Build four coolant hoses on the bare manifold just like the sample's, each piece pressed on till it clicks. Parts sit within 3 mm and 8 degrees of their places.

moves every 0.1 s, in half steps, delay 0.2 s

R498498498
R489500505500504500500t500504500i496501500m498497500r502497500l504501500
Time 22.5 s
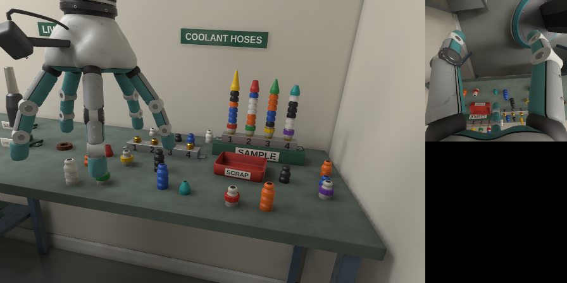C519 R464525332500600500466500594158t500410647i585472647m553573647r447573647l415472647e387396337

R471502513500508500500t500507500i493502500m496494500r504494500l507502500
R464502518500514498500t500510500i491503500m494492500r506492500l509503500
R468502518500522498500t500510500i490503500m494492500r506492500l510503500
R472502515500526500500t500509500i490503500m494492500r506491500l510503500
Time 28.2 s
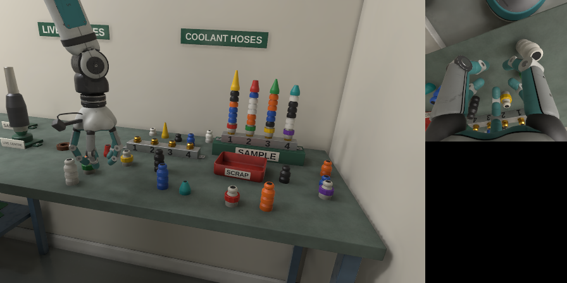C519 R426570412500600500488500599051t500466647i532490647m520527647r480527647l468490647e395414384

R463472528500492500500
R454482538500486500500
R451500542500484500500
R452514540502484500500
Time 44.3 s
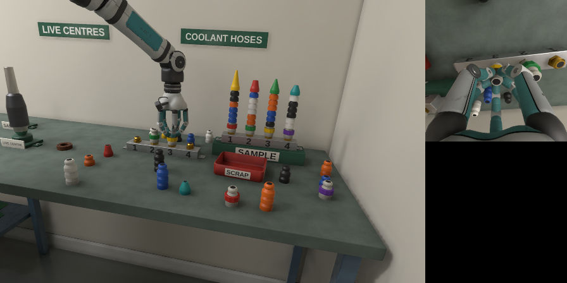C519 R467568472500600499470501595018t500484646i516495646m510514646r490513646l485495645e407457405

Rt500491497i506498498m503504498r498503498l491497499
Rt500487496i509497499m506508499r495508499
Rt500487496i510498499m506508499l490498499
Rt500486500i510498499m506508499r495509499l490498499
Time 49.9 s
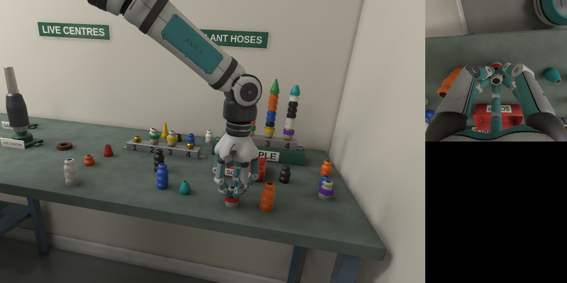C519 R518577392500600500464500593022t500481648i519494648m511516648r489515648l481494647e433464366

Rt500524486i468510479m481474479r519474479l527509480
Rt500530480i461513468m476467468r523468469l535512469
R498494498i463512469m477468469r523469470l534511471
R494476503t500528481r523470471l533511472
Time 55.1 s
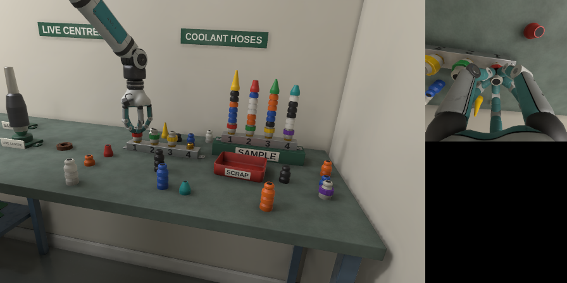C519 R433568479500600500446500584017t500484646i516495646m510514646r490513646l484495645e391442410

Rt500517488i473509479m483476479r517477479l524508481
Rt500488498i509497500m506508500r494508500l491497500
Rt500487496
Rt500487496i510498499m506508499r495509499l491497499
R500494496t500489500i510497499m506508498r495509498l491497498
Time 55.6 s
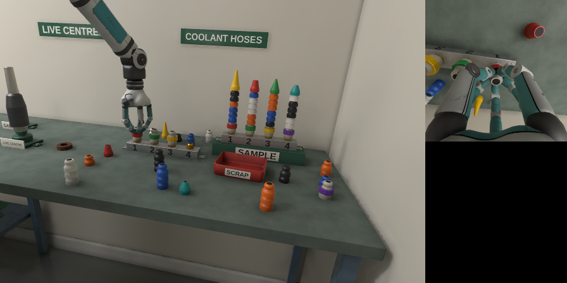C519 R433568479500600500446500584023t500480644i518494645m511516645r488515645l481494645e391441410

Rt500496504i508498501m505507501r496507501l492497501
Rt500500505i505498502m503504502r497504502l495499502
Ri502499502m501501502r499501502
Ri500500501m500499501l500500501
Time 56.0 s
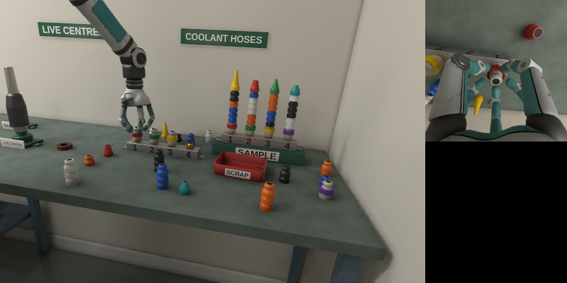C519 R433567479500600500446500584047t500467645i529491645m518525645r482525645l471490645e391441410

hold
hold
hold
R500476496t500503500i497501500m498498500r502498500l502501500
R503456492t500504499i495502498m497496498r502497499l504501499
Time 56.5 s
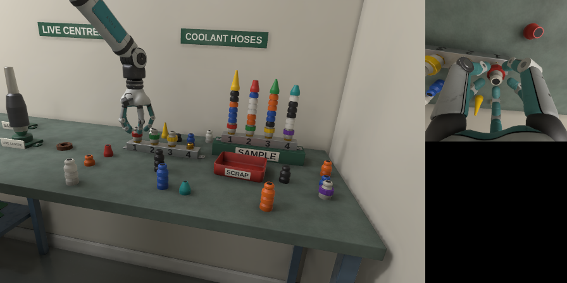C519 R433567479500600500446500584046t500469647i529490647m518525647r482525646l470490646e391441410

R513454470t500513495i482506492m489485492r511486493l517506493
R526466445t500501500i499500500m499499500r501499500l501500500
R539482423500502500500t500504498i495502498m497496498r503496498l505502498
R546498410500504500500t500494503i508497504m505507504r496506504l493498504
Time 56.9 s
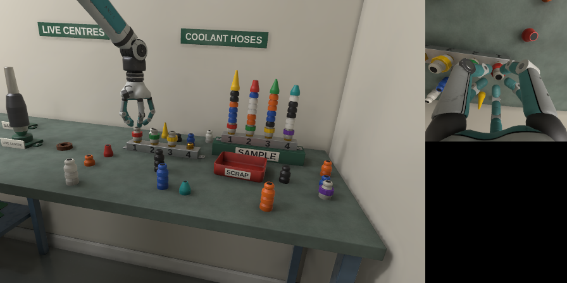C519 R436559473500600500446500584026t500478644i519494643m512516642r488517643l480494643e392433405

R549506406
R549506404500502500500
R547504404500504500500
R547504404498504500500
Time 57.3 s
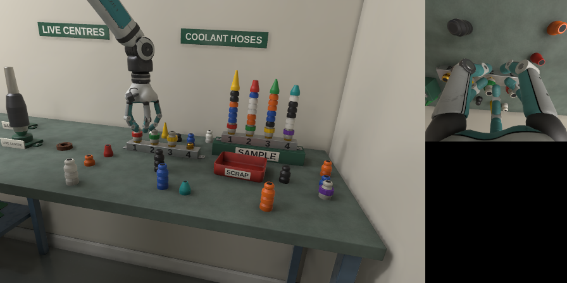C519 R447560453500600501448499585039t500473647i526492646m516522646r484522646l474492646e398427396

R549504406
R549506404500502500500
R547504404500504498500
R547504406500504498500
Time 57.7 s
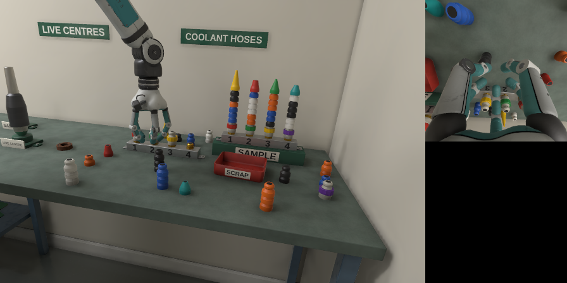C519 R457561433499600500450499586040t500472647i526491647m516523646r484522647l473492647e404424387

R542506415
R538508425498502500500
R528512444
R518518464
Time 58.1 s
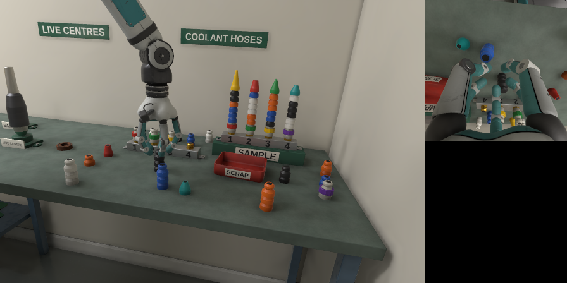C519 R467563414500600500452500587040t500472647i526491647m516523646r484522647l473492647e410424378

R506512481
R501502494
hold
R498498498
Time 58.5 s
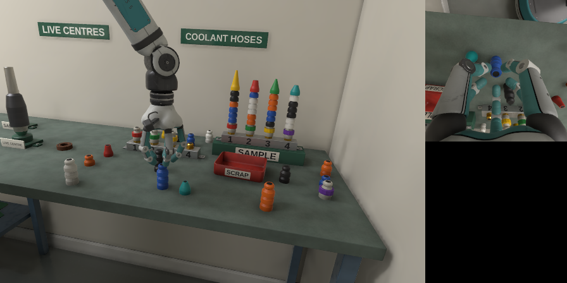C519 R470565410500600500452500588040t500472647i526491647m516523646r484522647l473492647e412425376

R498502498t500503500i499501500m499499500r501498500l502500500
R500522496t500506500i495502500m497496500r503496500l505501500
R500542496
R500532496t500506500i495501500m497496500r503496500l505502500
Rt500506500i495501500m497496500r503495500l505502500
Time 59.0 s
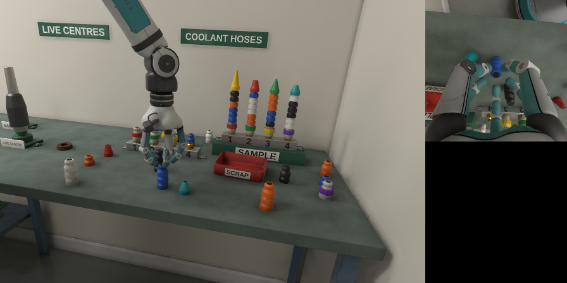C519 R470569409500600500452500588034t500476647i524492647m515521646r485520647l476492647e414429378

R498496498t500506500i495501500m497496500l505502500
Rt500506500i495502500m497496500r503495500l505502500
Rt500501500i495502500m497496500r501499500l506502500
Rt500501499i495502500m500500499l501500500
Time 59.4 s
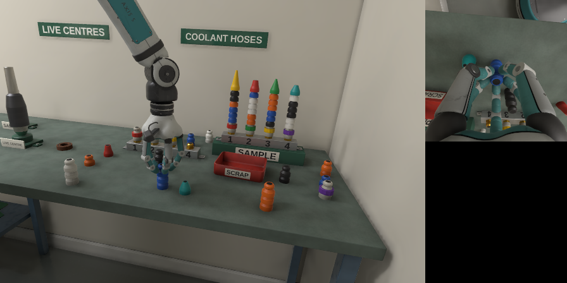C519 R470572409500600500452500588023t500482647i519494647m512517647r488516647l481494647e414429378

Rt500517490i480506488m488483488r513482487l520506487
Rt500531479i464512469m477469470r524467468l537512468
Rt500538468i456514450m472461453r529460450l545515451
Rt500536469i456514451l545514452
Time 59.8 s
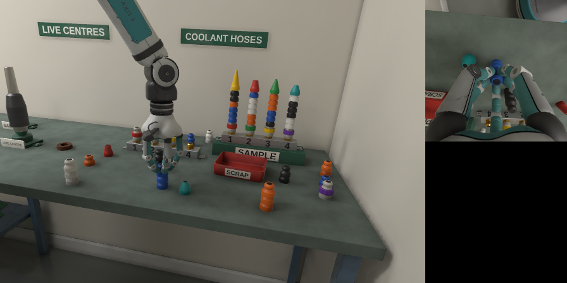C519 R470572409500600500452500588020t500485647i516495647m511515646r489515647l484495647e414429378

Rt500535470l545513452
Rt500531475i460514460m475465462r526462459l541512460
R500494498t500526481i465512469m478470471r523467468l536510469
R498476500r522467468
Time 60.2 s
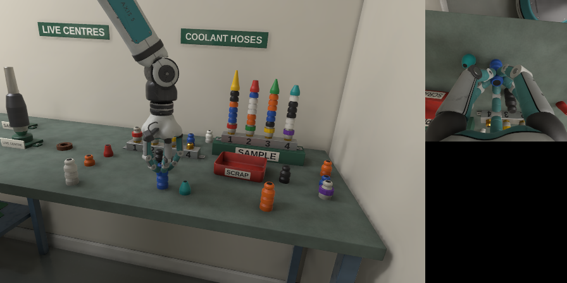C519 R470572409500600500452500588018t500486646i516494647m511515646r490516647l484495646e414429378

R495454507
R483442524
R473438545
R465436562500502500500
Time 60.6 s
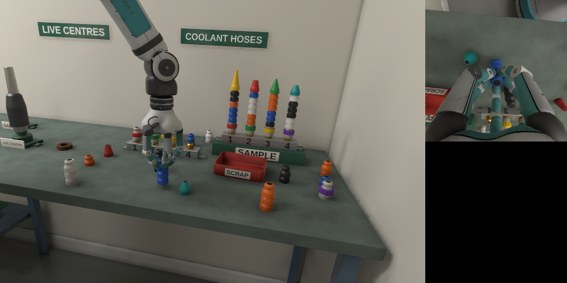C519 R469565411500600500452500588019t500486646i516495647m510515646r489515647l484495646e411424378

R460434573
R453446582
R450462588
R448478591502502502500
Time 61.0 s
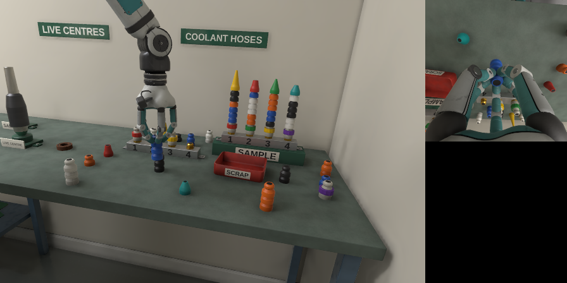C519 R461552426500600500453501588019t500486646i516495647m510515646r489515647l484495646e401418382

R449486595
R447488595500502500500
R447488595500502500500
R445488595
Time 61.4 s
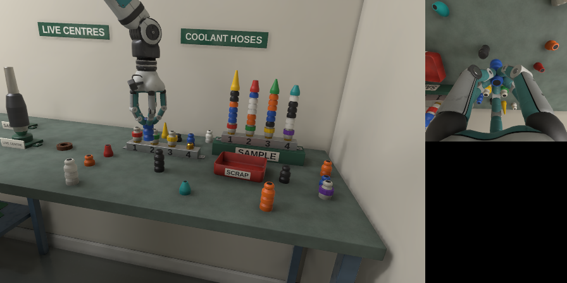C519 R450548447500600500454500589019t500486646i516495647m510515646r489515647l484495646e395420391

R446488593502502500500t500526482i465513469l536511470
R451490584
R460494573
R470506552
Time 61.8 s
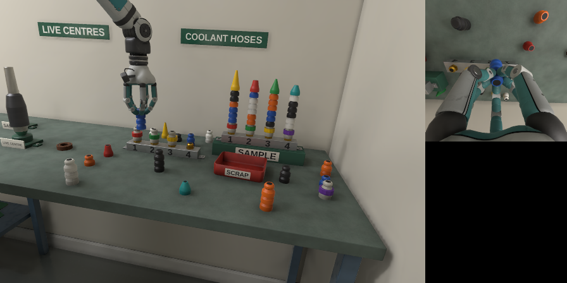C519 R439545468500600500455501589019t500486646i516495647m510515646r489516647l484495646e390425400

R480516533
R489512513
hold
hold
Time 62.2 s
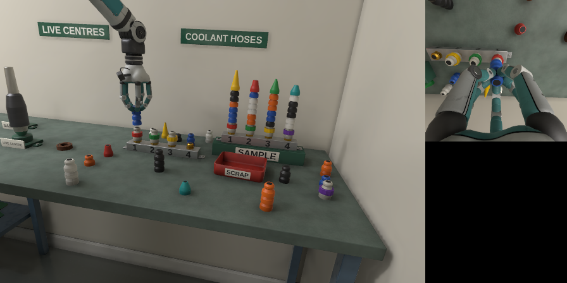C519 R433548479500600500455500589019t500486646i516495647m510515646r489515647l484495646e388430405

hold
hold
R498508498
R498518498i465514468m478470472r522466468l536512469
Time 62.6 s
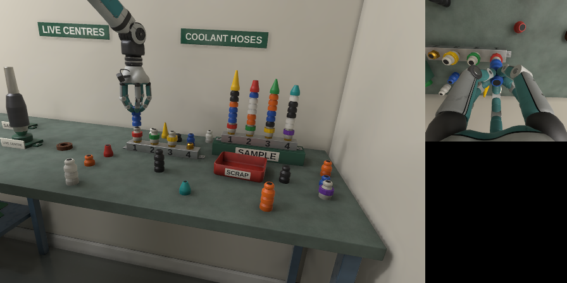C519 R433548479500600500455500589019t500486646i516495647m510515646r489515647l484495646e388430405

R498518498
R498514498
R498512496
R498514496
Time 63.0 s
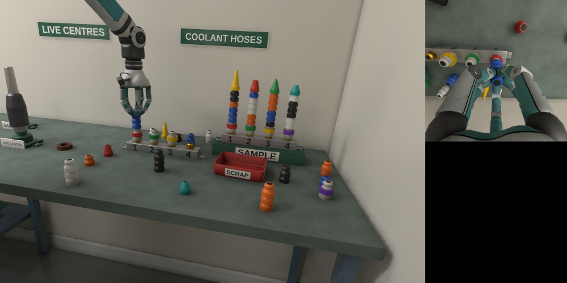C519 R433551479500600500455500589019t500486646i516495647m510515646r489516647l484495646e389432406

R498520496t500527481i463514465m477468469r523465465l537512466
R498530496t500530477i460515459m475466463r525462458l541513460
R498532496t500534471i457514456m474463457r528461454l544513455
R498530496t500536469i456515453m473462454r528460452l545514452
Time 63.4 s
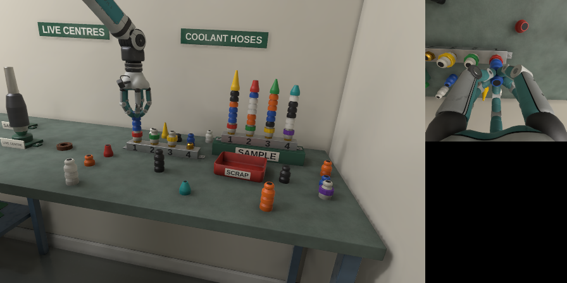C519 R433553479501600501455500589019t500486646i516495646m510515646r489516647l484495646e389433407

hold
hold
R498512496
R498498496
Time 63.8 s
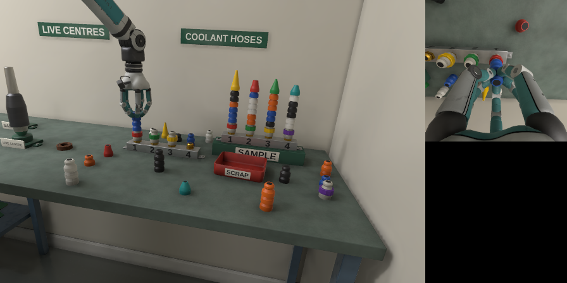C519 R433553479500600501455499589018t500486646i516494646m510515646r489515647l484495646e389433407

R498494496498500500500
hold
hold
Rt500507492i484505487m490486487r511484486l516505487
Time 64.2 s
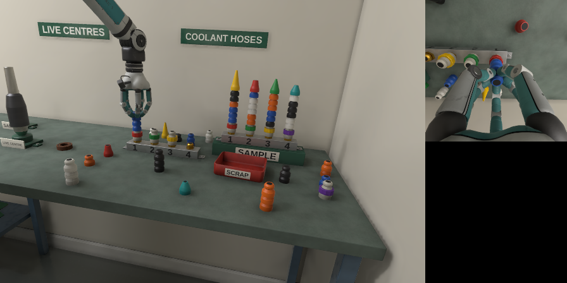C519 R433553479500600501455499589018t500486646i516494646m511515646r490515647l484495646e389432406

Rt500487496i509497499m506508499r494508499l491497499
hold
Rt500487496i510498499m505509499r495509499l490498499
Rt500488502i513497501m507511501r494510501l488497501
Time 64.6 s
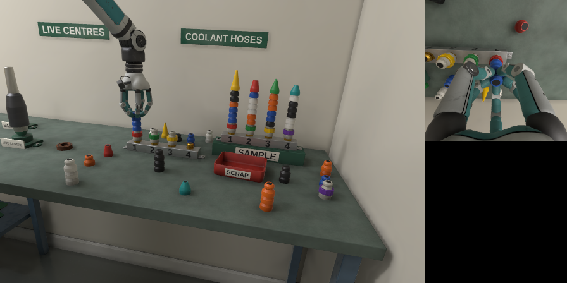C519 R433553479500600500455500589029t500477642i520493644m513518644r487518645l480493645e389432406

Rt500495504i507498502m504505502r497504502l493498502
Rt500499505i504499502m502502503l496499502
Rt500502503i500500501r500499501l500500501
Rt500502501
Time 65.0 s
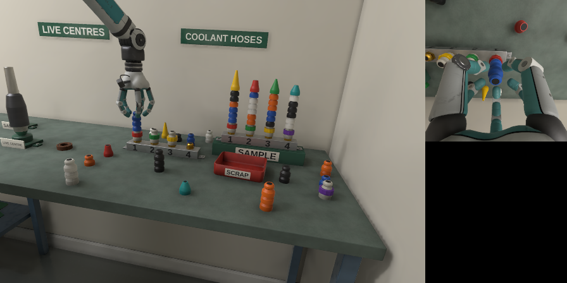C519 R433552479500600500455500589049t500468646i530490646m519526646r482526647l470490646e389432406

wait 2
R500496496
R500488496e500494502
R498472496e500478502
R498456498e500464502
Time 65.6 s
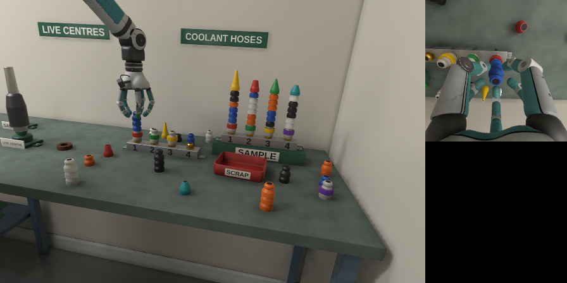C519 R433552479500600500455500589046t500469647i530490646m518525647r482525647l471491646e389431406

R498446498e500458502
R500448498e500458500
R500452496e500460502
R500462496e502464504
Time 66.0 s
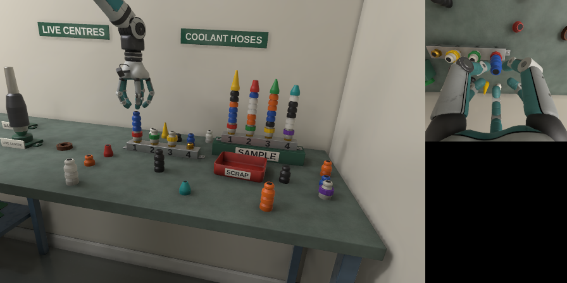C519 R433541479500600500455500589046t500469647i530490646m518525647r482525647l471491646e388422406

R498476498e503476506
hold
hold
hold
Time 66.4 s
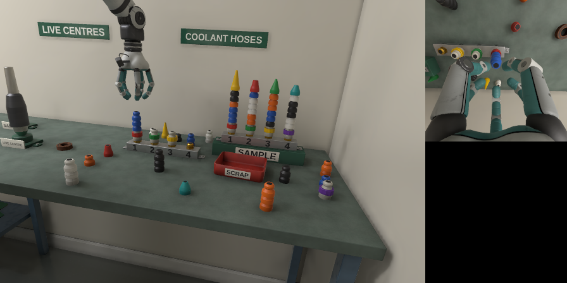C519 R433536479500600500455500589046t500469647i530490646m518525647r482525647l471491646e389416407

hold
hold
B501499501
B505497504
B511494508
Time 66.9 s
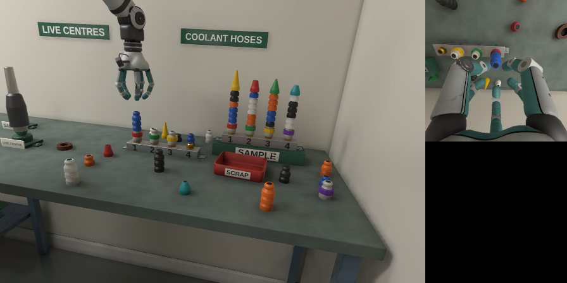C519 R432536479500600500455500589046t500469647i530490646m518525647r482525647l471491646e389416406

R502498496 B518490512
B524487515
B529484519
B533482522
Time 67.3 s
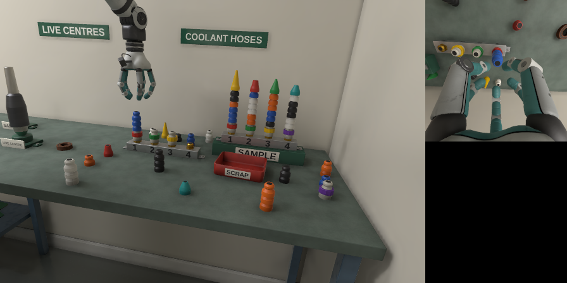C519 R435536481500600500452500588046t500469647i530490646m518525647r482525647l471491646e395416407

B537480526
B542478528
B545476530
B547475532
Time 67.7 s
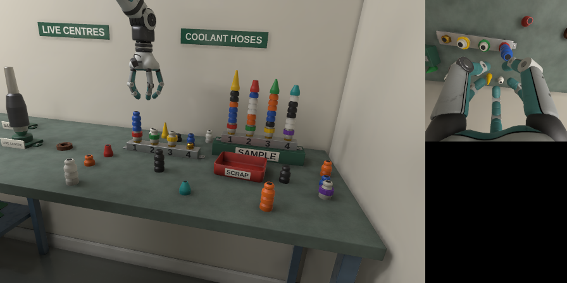C519 R442536486500600500445500584046t500469647i530490646m518525647r482525647l471491646e407416409

B549474534
B551473534
B551473534
B551473534
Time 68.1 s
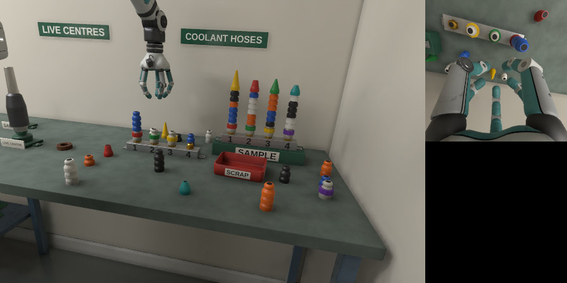C519 R451536493500600500437500578046t500469647i530490646m518525647r482525647l471491646e423416413

B550474534
B548475533
B545476531
B542477529
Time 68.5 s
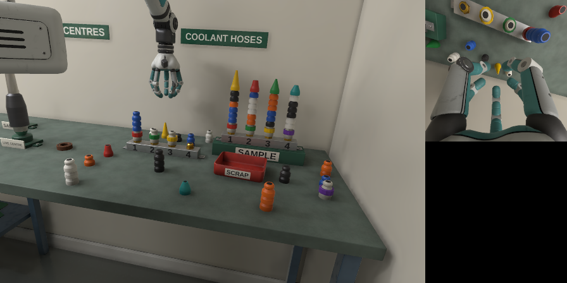C519 R459536502500600500430500571046t500469647i530490646m518525647r482525647l471491646e439416419

B539479526
B535481523
B530484520
B524487517
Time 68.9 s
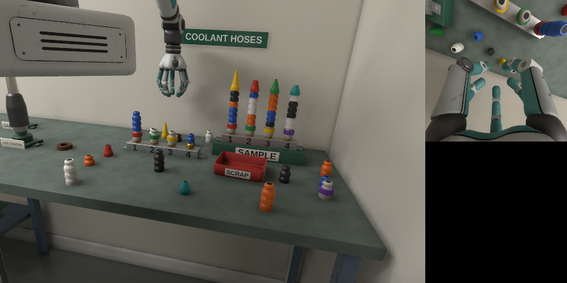C519 R464536508500600500425500566046t500469647i530490646m518525647r482525647l471491646e449416423

B518490513
B513493509
B507496505
hold
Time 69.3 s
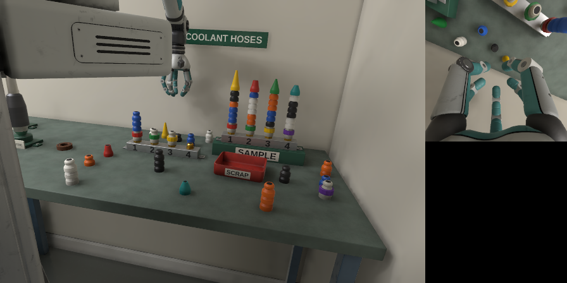C519 R466536512500600500421500562046t500469647i530490646m518525647r482525647l471491646e457416428

hold
R501516494t500501500m499498500r501499500l501500500
R503538494500498500500
R505556493500490500500t500508497i490504496m493490495r506491495l510503496
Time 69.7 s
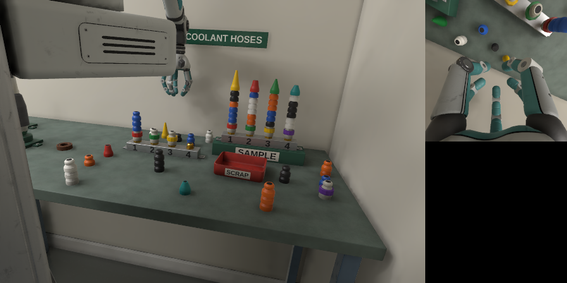C519 R466537512500600500421500562045t500470647i530490646m518525647r482525647l471491646e458416428

R505560493500482500500t500501500i499500500m499499500r501499500l501500500
R503560490500476500500t500501500i499500500m499499500r501499500l501500500
R503558490502470500500t500507497i490503496m493491496r506491496l510503496
R503562490502470500500t500499501i501500501m501502501r499501501l499500501
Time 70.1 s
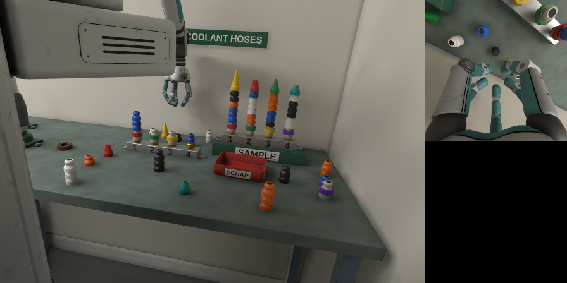C519 R467551511500600499414500552037t500473646i526491645m515521646r485521646l475492645e459424432

R503570490500474500500
R503574492500484500500i506498503
R503570494502492500500
R501556494502498500500
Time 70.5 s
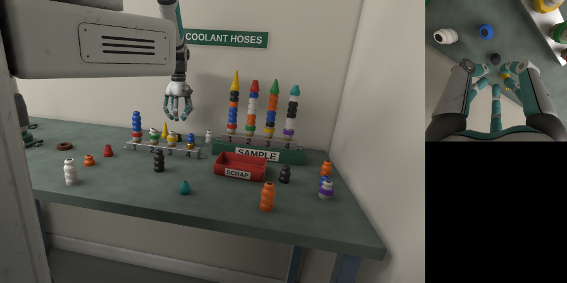C519 R468566510500600499406500535038t500472647i526492646m515521646r485521646l475492646e460434435

R499538494
R500518496
R500504498
hold
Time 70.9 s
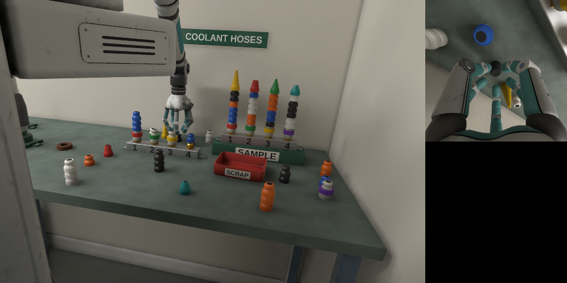C519 R468576509500600500406500534039t500472647i527491646m516522647r484522646l474492646e460441437

hold
R500520496t500502500i499501500m499498500r501499500l501500500
R502540496t500506500i496502500m497496500r503496500l504501500
R502532496
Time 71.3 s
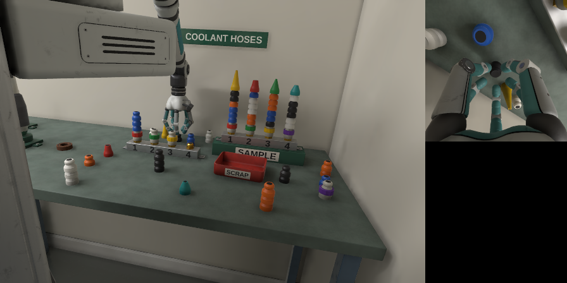C519 R468577509500600500406500534039t500472647i527491646m516522647r484522646l474492646e460442438

Rt500506500i495501500m497496500r503496500l504501500
Rt500506500i495501500m497496500r503496500l504501500
Rt500505500i495501500m497496500r503496500l504501500
Rt500506500i495502500m497495500r503496500l504502500
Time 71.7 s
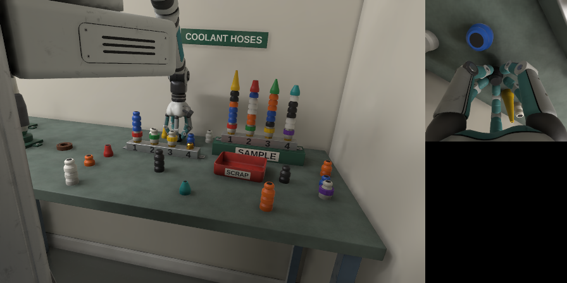C519 R468582509500600500406500534027t500480647i522493647m513518647r487518647l478493646e460446438

Rt500501500i495502500m497495500r500499500l505502500
Rt500500499i495502500m499499499l505502500
Ri495502500r499500499l500500499
Rt500517491i481506488m487482487r513481488l520506488
